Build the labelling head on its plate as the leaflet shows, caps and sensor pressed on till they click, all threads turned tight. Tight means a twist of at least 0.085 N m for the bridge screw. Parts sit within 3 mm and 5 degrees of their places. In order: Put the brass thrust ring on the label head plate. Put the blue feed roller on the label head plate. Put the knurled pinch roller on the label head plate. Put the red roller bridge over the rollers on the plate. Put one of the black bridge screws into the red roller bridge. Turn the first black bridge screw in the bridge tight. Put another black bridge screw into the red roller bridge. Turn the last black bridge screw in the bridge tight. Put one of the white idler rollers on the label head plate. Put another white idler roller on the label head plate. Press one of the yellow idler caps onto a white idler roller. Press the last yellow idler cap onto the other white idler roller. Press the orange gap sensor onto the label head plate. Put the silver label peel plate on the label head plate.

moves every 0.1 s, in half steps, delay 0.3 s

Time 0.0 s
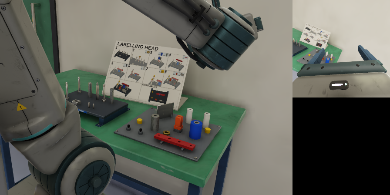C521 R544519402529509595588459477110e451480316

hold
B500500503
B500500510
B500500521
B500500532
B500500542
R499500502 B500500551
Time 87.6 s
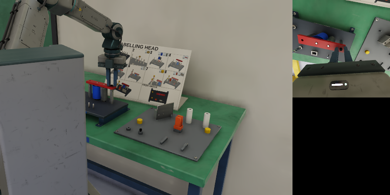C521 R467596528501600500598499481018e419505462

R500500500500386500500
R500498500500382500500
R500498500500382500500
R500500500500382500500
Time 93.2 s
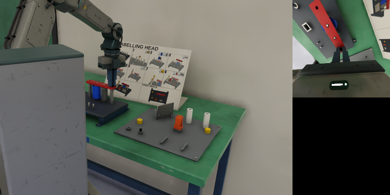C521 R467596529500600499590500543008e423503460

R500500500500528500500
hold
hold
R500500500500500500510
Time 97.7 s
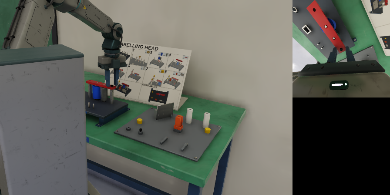C521 R467596529500600499583500555028e425502460

R546482428500422500500
R550494423500412500500
R547502424498410499500
R546506428498408499500
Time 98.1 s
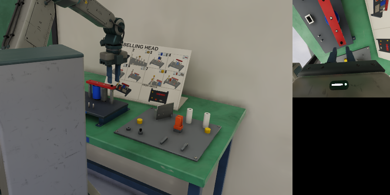C521 R470590523500600499568500573028e427497454

R545510430499408502500
R544512432499408502500
R544516432498408499500
R544518432498408499500
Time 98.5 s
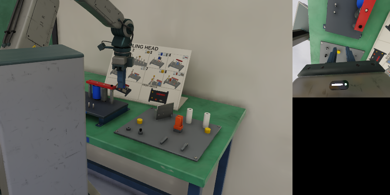C521 R481590506500600499502501600028e437488442

R545524430500408500500
R545528430500408500500
R541534433500414500500
R538542440498422499500
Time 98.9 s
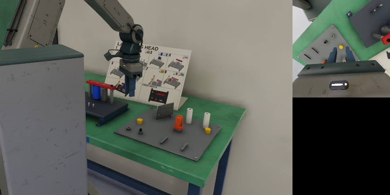C521 R490594491500600499439501579028e445485434

R529542456498438499500
R517534475500458500500
R507522490500478500500
R502510496500492500500
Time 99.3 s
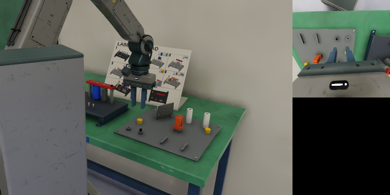C521 R498601479500600499407500537028e450485431

hold
hold
hold
R500512500
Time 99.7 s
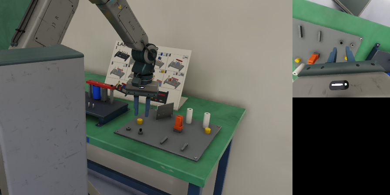C521 R500606476500600499401500517028e454486431

R500528500e516510509
R500544500
R500552500
R500550500
